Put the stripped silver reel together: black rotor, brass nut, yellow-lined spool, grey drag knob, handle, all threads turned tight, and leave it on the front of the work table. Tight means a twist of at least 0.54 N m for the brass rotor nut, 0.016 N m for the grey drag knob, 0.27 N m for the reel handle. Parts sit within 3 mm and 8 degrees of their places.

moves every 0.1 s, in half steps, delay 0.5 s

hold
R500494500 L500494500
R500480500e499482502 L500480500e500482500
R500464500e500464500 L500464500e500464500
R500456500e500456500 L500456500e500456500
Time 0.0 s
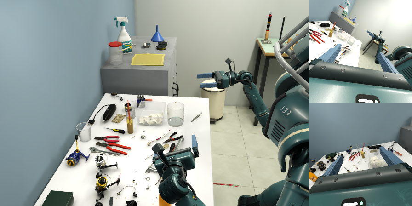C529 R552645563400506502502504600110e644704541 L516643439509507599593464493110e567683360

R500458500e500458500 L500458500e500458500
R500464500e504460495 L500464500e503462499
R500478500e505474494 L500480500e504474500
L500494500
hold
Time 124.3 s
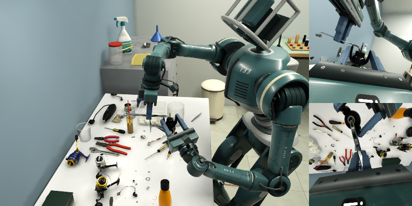C529 R493647485488599499500499400012e515601559 L512650486456457579589490544056e608694443

R501506503499502497500
R502508501501502494500
R501510503501504489500
R502514505500508487500
R501514507500510487500
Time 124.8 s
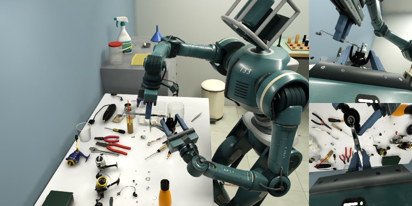C529 R492646485486599500499499400012e515601558 L512650486456457579589490544056e608694443

R500508504500506491500
R499504502
hold
hold
R500494500
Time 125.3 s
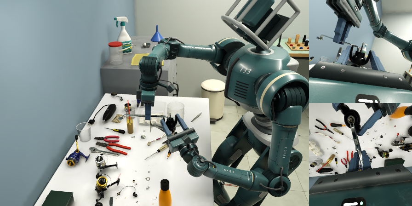C529 R493649486497600500494499400012e515604558 L512650486456457579589490544056e608694443

R498490499
R500492496499494497500
R501498494499490493500
R500500496
hold
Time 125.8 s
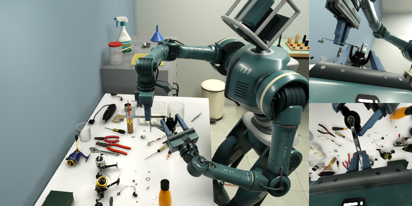C529 R492650486500600499492499400012e515605558 L512650486456457579589490544056e608694443

hold
hold
hold
hold
R501490498498498514500
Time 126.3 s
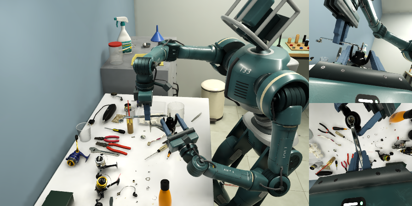C529 R492649485503600499497499400012e515605556 L512650486456457579589490544056e608694443

R503482499493496528500
R505480498494496531500
R505486498498496523500
R504496497500498513500
R502504501
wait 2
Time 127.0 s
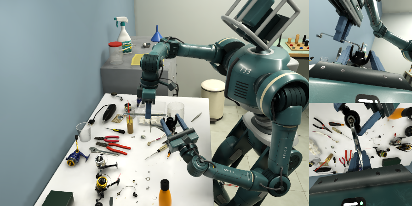C529 R493646485487599496499496400012e515601560 L512650486457457579589490544056e608694443

hold
R497500501
R492500503
R492500498
R494500495
R496500498
